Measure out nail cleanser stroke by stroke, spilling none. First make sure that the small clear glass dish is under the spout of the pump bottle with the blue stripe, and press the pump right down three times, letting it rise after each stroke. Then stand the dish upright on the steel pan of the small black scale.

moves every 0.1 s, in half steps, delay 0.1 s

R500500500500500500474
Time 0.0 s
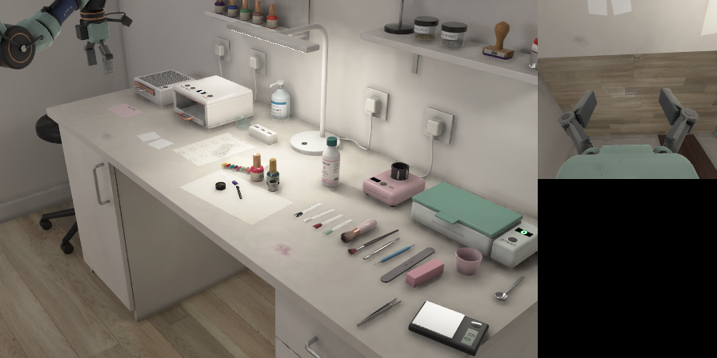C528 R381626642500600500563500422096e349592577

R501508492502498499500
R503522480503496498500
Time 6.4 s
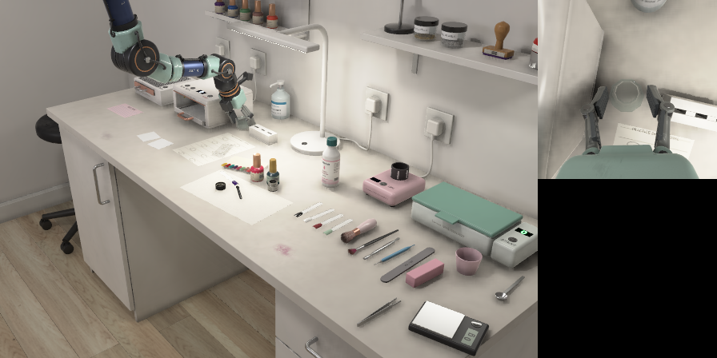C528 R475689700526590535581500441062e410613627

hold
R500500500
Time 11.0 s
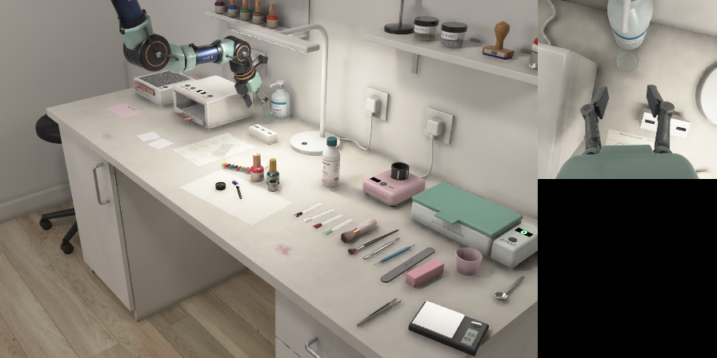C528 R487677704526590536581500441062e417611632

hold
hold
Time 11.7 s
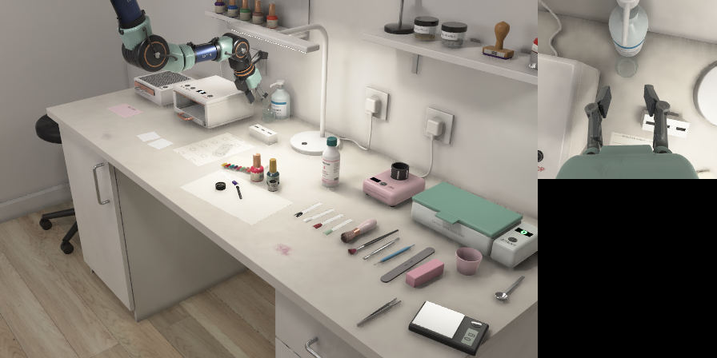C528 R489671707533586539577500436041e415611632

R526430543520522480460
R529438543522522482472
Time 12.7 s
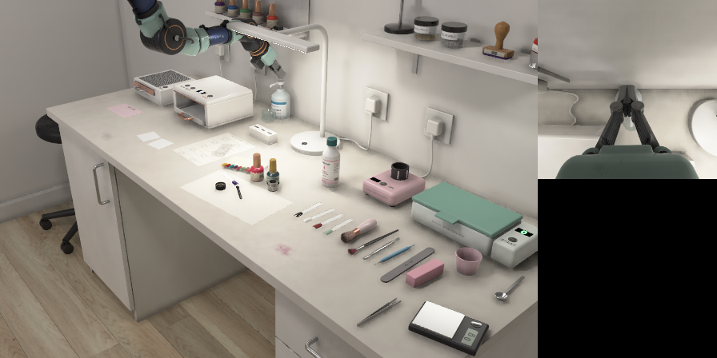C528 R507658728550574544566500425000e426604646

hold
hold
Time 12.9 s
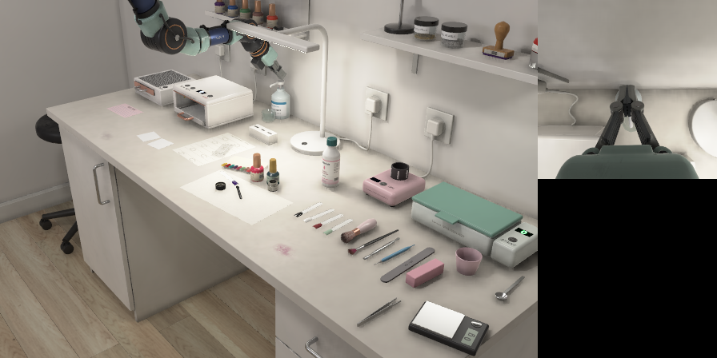C528 R507658728550574544566500425000e426604646

R499516498
R496532498
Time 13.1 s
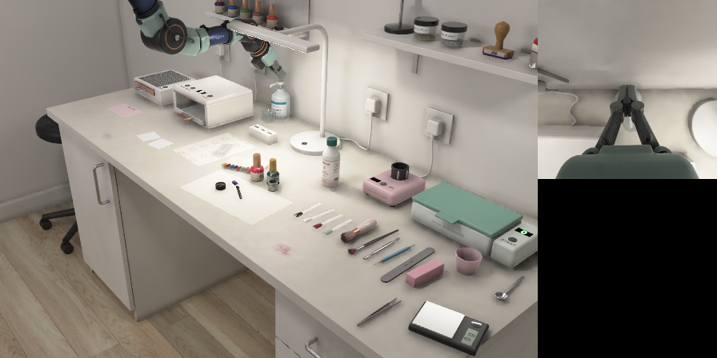C528 R507658728550574544566500425000e426603646

R495534496
R494530495
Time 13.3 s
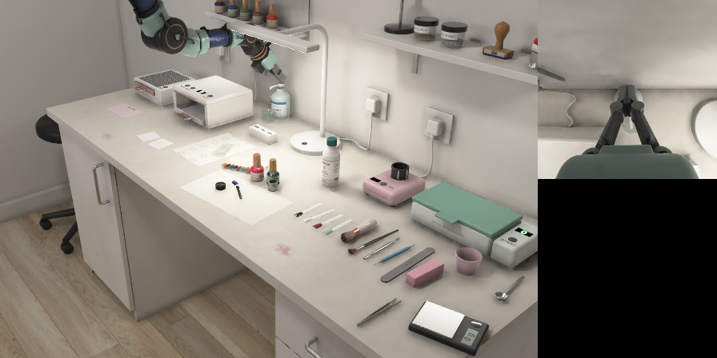C528 R507661727551574544566500425000e427603646

R494526495
hold
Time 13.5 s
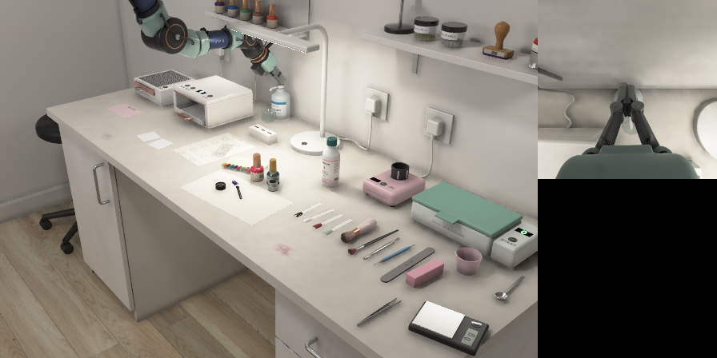C528 R507663727551573545566500425000e426603646

hold
hold
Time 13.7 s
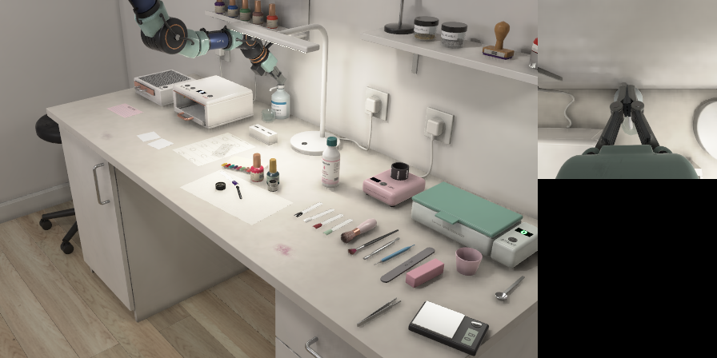C528 R507663727551573545566500425000e426603646

hold
hold
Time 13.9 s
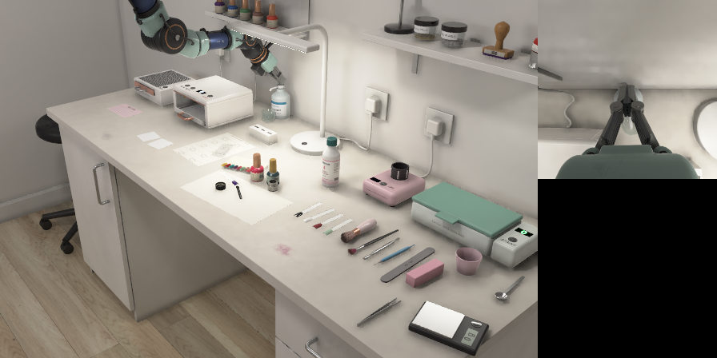C528 R507663727551573545566500425000e426604646

hold
hold
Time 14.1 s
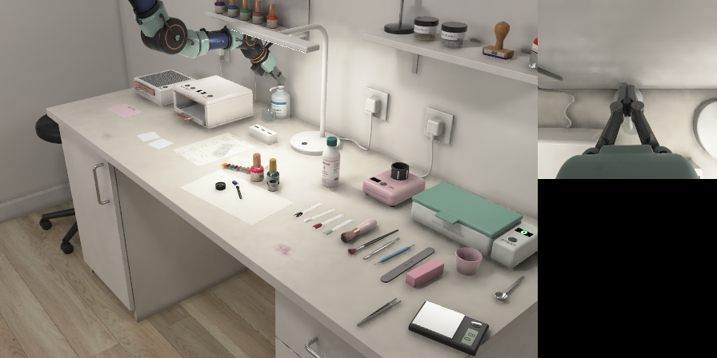C528 R507663727551573545566500425000e426604646

hold
hold
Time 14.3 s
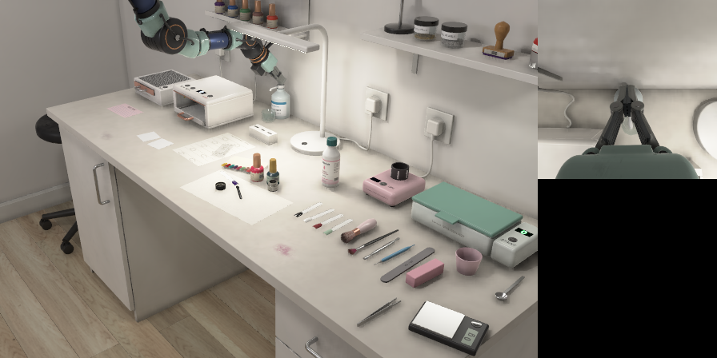C528 R507663727551573545566500425000e426604646

hold
hold
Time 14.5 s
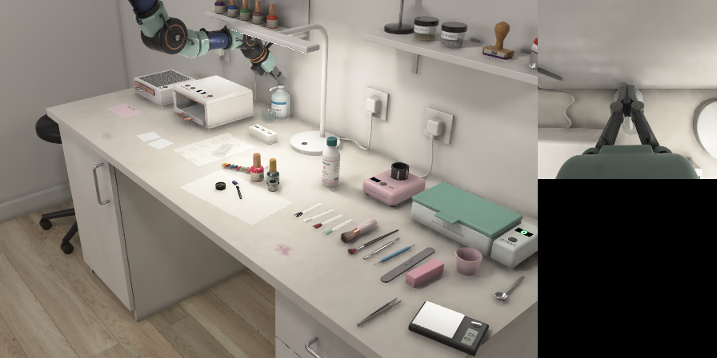C528 R507663727551573545566500425000e426604646

R495504496
R498488497
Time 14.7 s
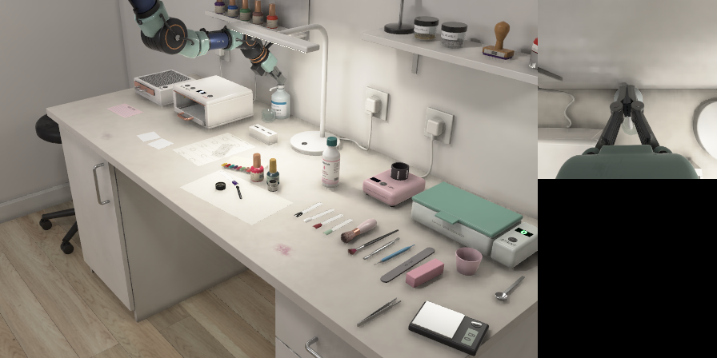C528 R507663727551573545566500425000e426604646

R499480498
R500482500
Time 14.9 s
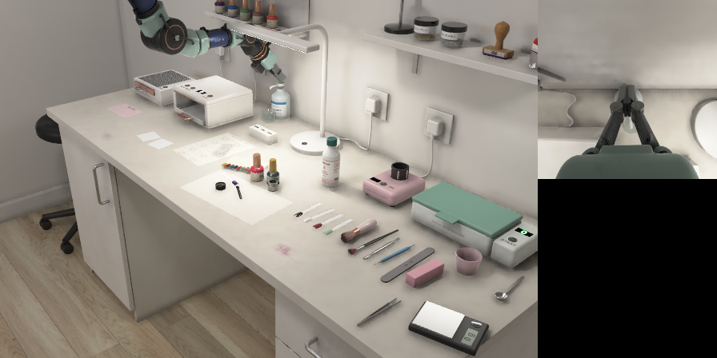C528 R507660727551574544566500425000e426604646

R501488502
R501496502
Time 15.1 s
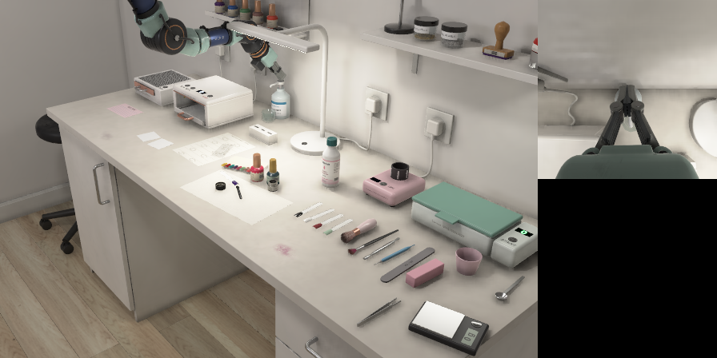C528 R507658727550574544566500425000e426604646

R499514498
R498530497
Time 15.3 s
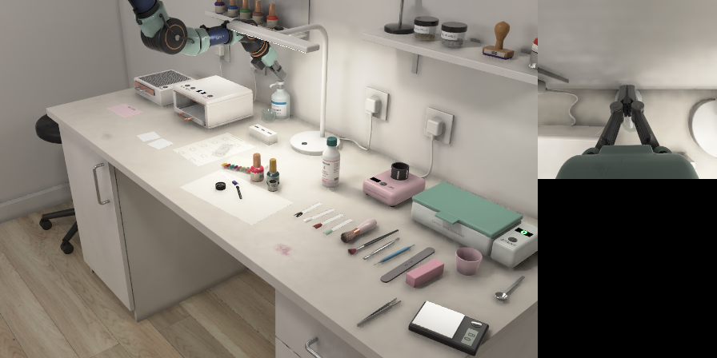C528 R507658728550574544566500425000e426604646

R496534495
R494532495
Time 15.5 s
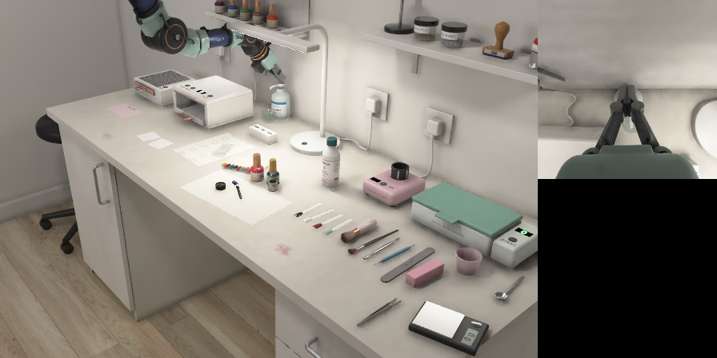C528 R507661727551574544566500425000e427603646

R494524495
R494518495
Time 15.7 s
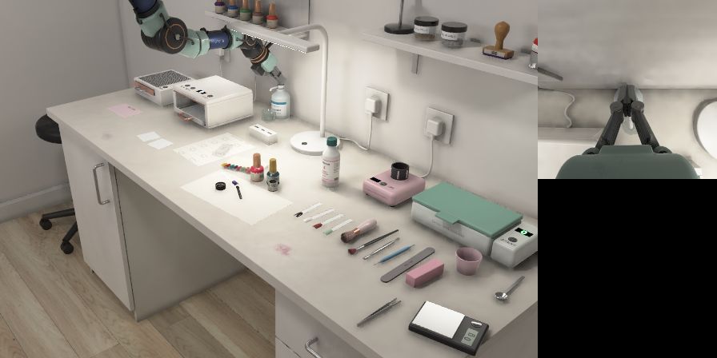C528 R507663727551573545566500425000e426603646

R498504497
R499488498
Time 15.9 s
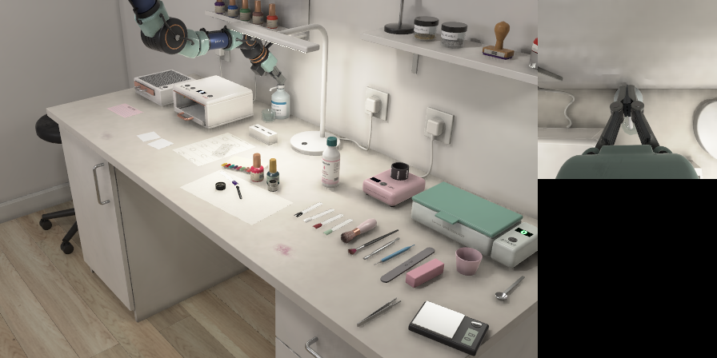C528 R507663727551573545566500425000e426604646

R500480500
R500482500
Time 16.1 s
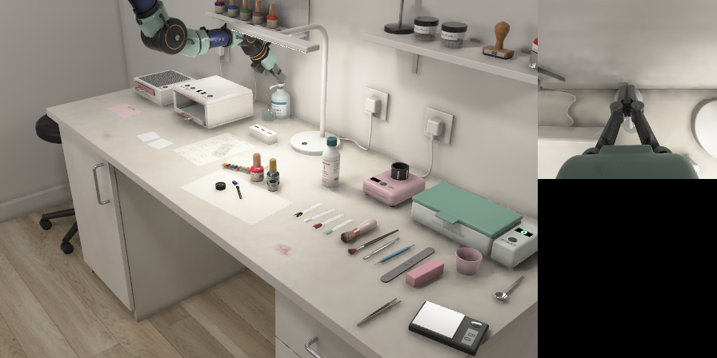C528 R507660727550574544566500425000e426604646

R500486500
R500496500
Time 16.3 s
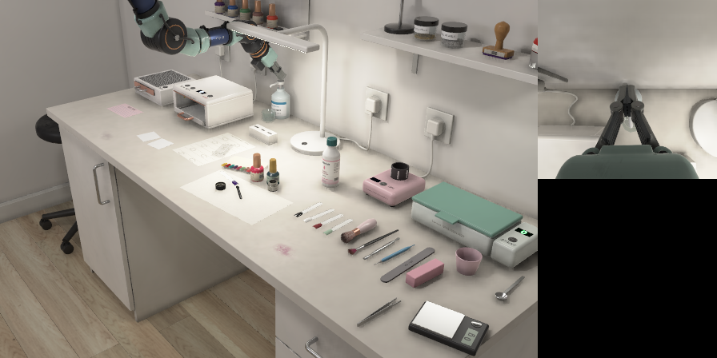C528 R507658727550574544566500425000e426604646

R500514500
R499530498
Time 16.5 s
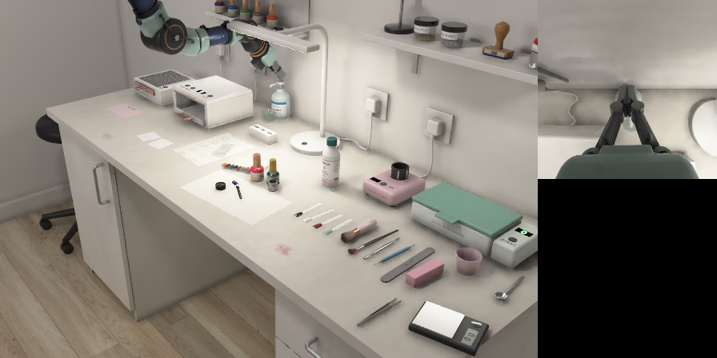C528 R507659727550574544566500425000e426603646

R496532495
R494530495
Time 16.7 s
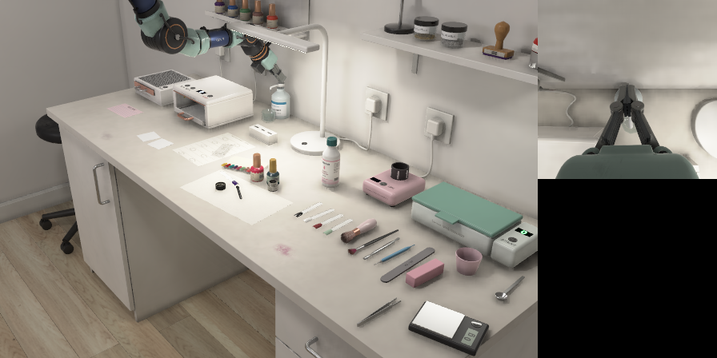C528 R507662727551574544566500425000e427603646

R494526495
hold
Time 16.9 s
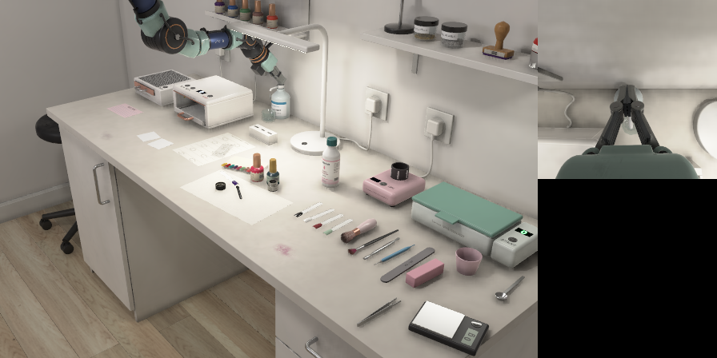C528 R507663727551573545566500425000e426603646

hold
hold
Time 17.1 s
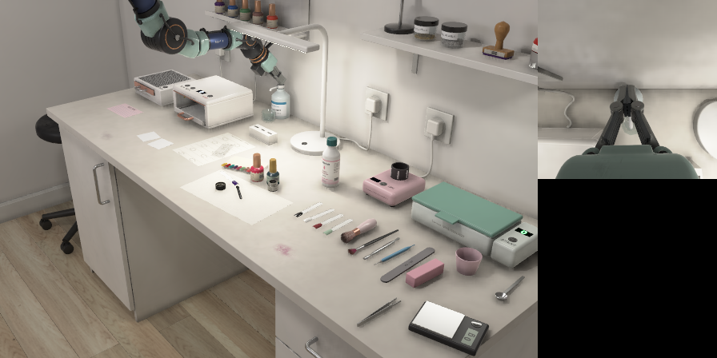C528 R507663727551573545566500425000e426604646

hold
hold
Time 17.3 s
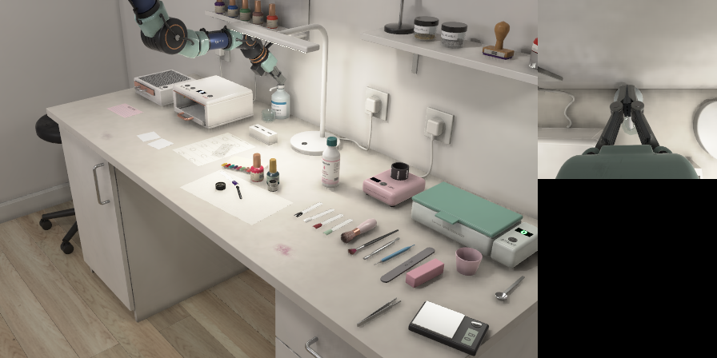C528 R507663727551573545566500425000e426604646

hold
hold
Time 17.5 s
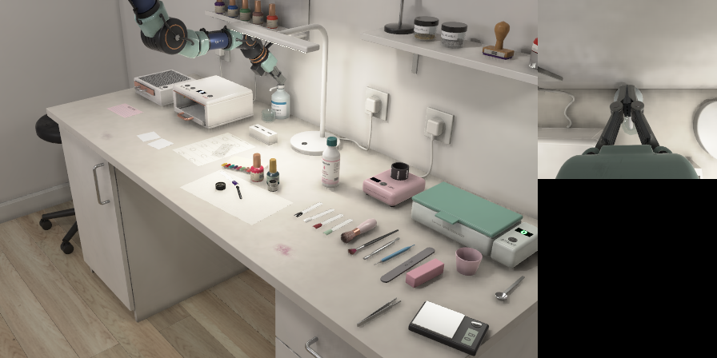C528 R507663727551573545566500425000e426604646

hold
hold
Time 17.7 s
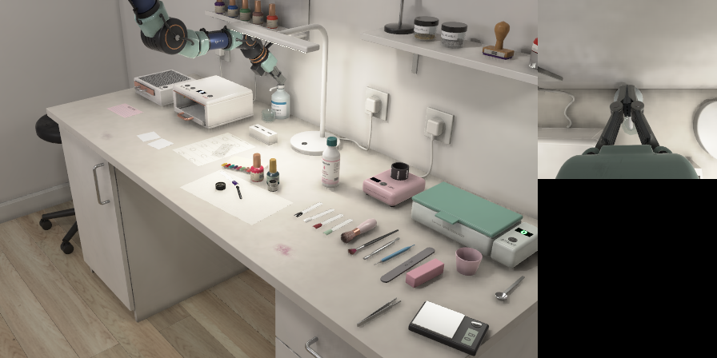C528 R507663727551573545566500425000e426604646

R498504497
R499488498
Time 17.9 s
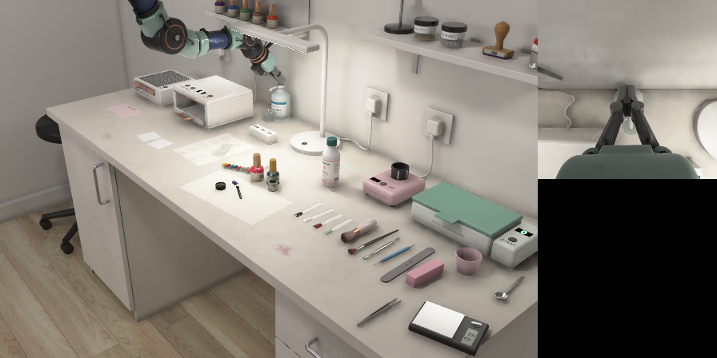C528 R507662727551573545566500425000e426604646

R498474497
R493472493
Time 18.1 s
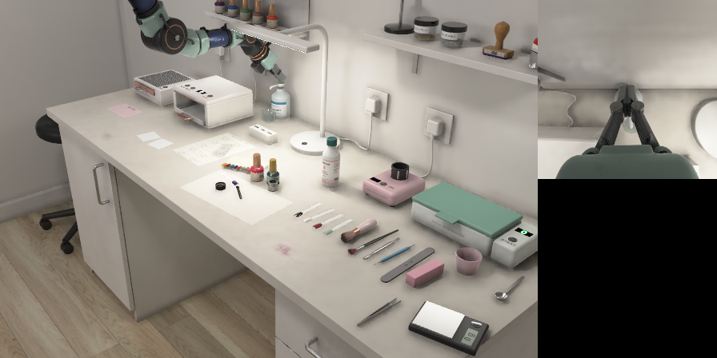C528 R507660727551574544566500425000e426604646

R479480481
R462490468500500500540
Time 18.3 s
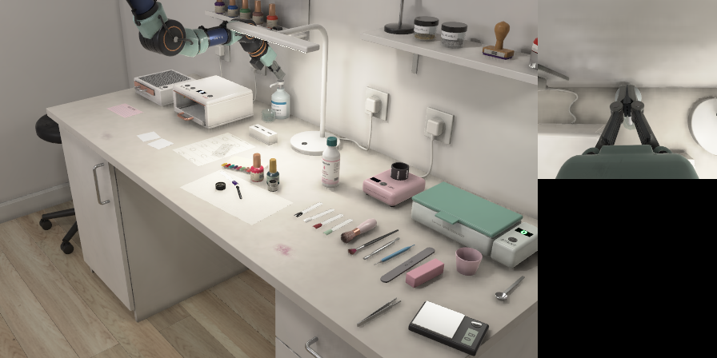C528 R505657726550574544566500425000e424605644

R448504456500500500540
R448512451500498500540
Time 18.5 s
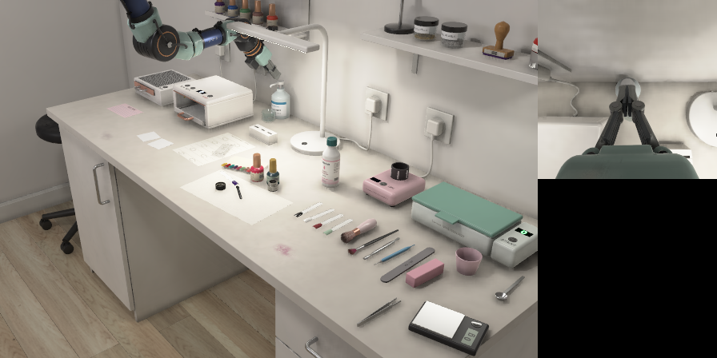C528 R501657722550574544566500425003e422607641

R454528454494494505540
R463542455488488511540
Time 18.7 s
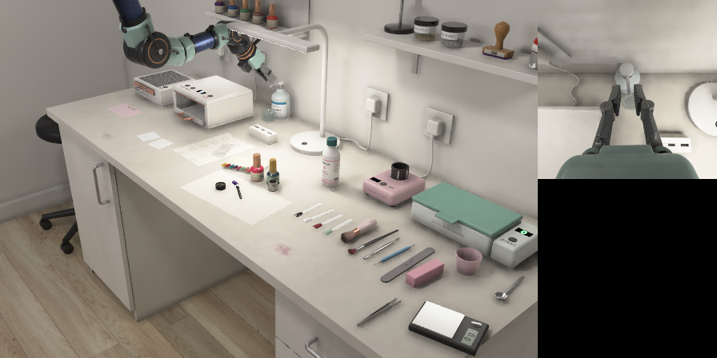C528 R495658717549575544567500425028e416610636

R472552458483482514527
R476558456483480517500
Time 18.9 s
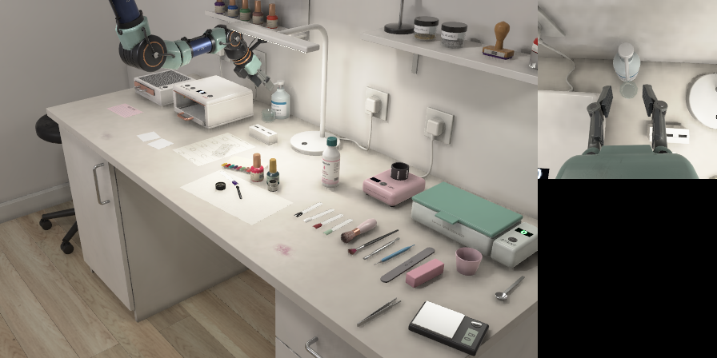C528 R491665711542581542572499431062e414611632

R478556462483480517500
R481548467483484514500
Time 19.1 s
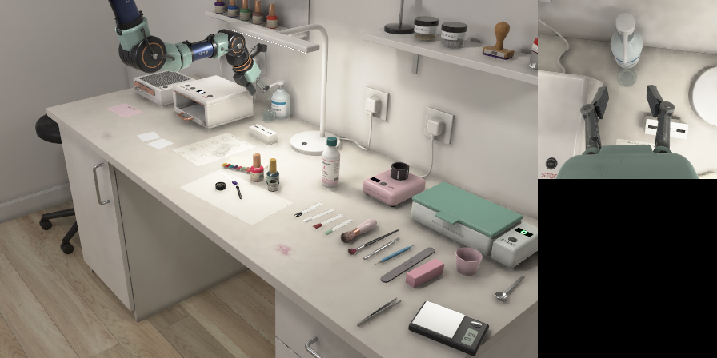C528 R489670707535585540576500435062e414611631

R488534477488488511500
R493524483493492507500
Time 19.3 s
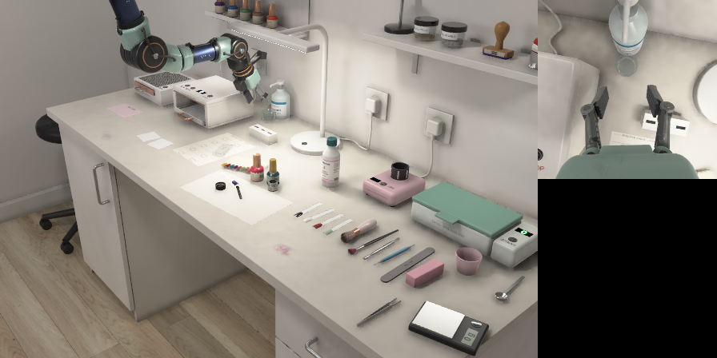C528 R487674704529588537579500439062e415611631

R496512491495496504500
hold
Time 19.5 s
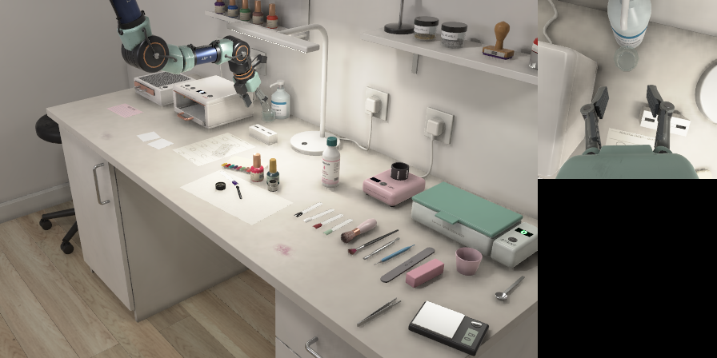C528 R486677703526590536581500441062e416611631

hold
hold
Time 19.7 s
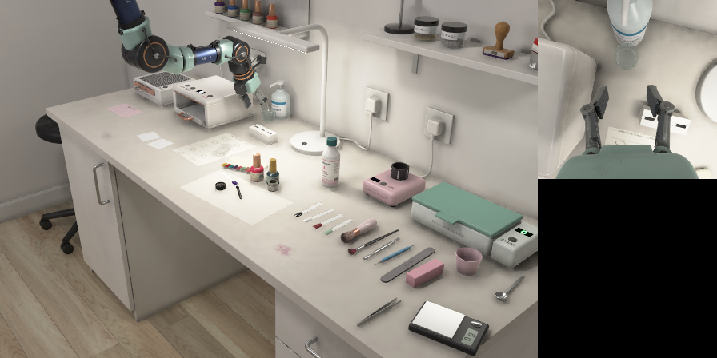C528 R486677703526590535581500441062e416611631

hold
R509510513
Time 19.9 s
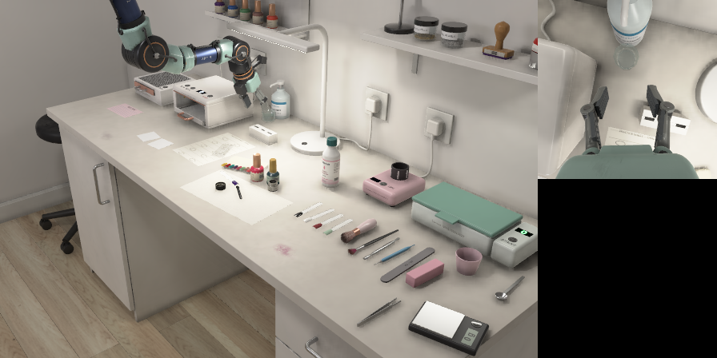C528 R486677703526590535581500441062e416611631

R519520526
R528528539
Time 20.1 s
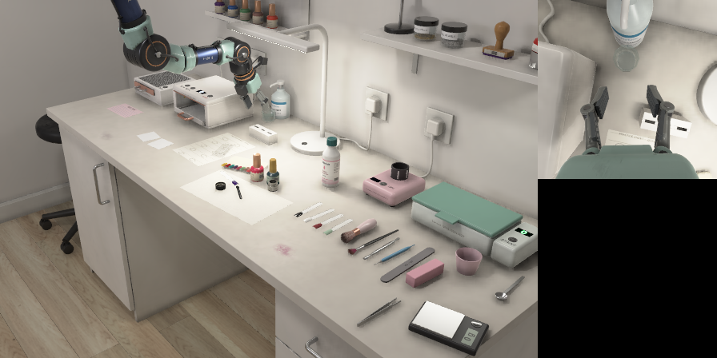C528 R488678704526590535581500441062e417611632

R530536545
R528534542
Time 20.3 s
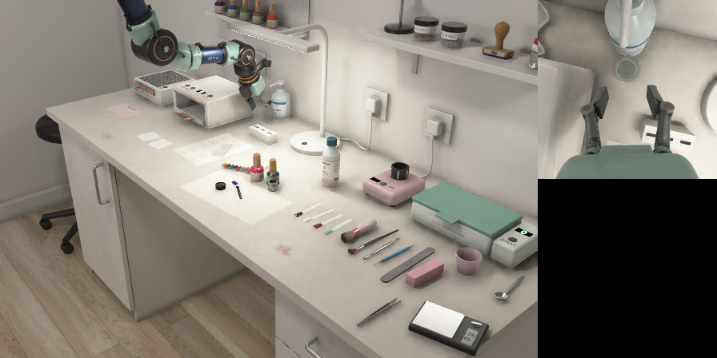C528 R492683710526590535581500441062e424607640

R522530531
R517526520
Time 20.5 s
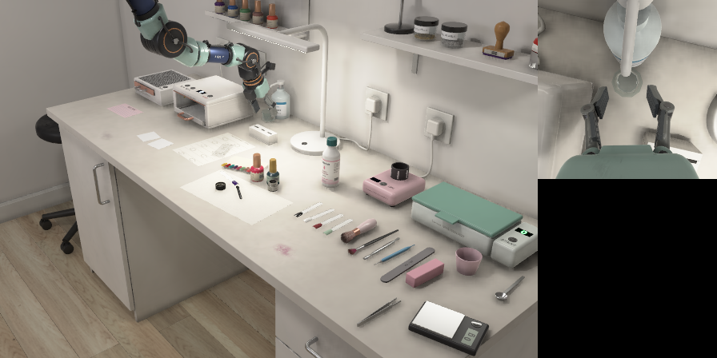C528 R494686714526590535581500441062e429603645

R511520515
R506512508
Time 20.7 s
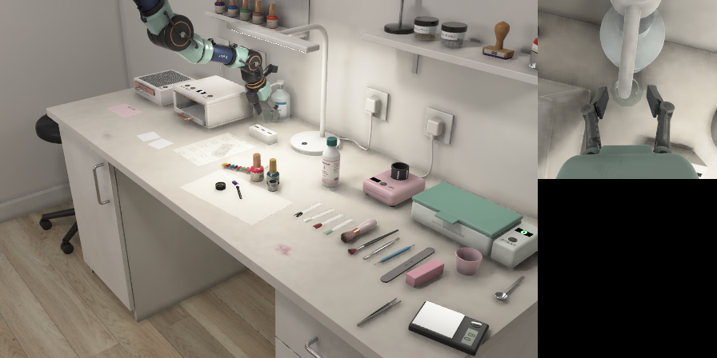C528 R495688715526590535581500441062e431601647

hold
hold
